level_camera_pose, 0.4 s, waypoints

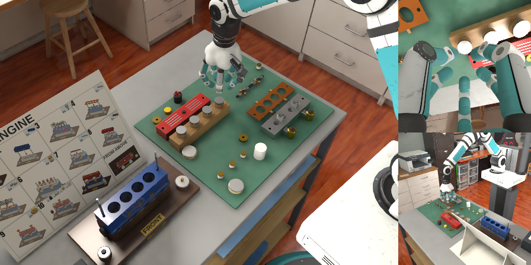R 72 802 833, -1 100 0, -89 0 45, 37, tips 0 -27 147, 26 -8 146, 16 21 147, -16 21 146, -25 -8 146. Base. Camera 951, 1 78 63, 100 -1 0
R518701458499600500411500545037t500500500i500500500m500500500r500500500l500500500 B500500500

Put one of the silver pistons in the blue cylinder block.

R518719458500600500410500543038t500500499m500501500
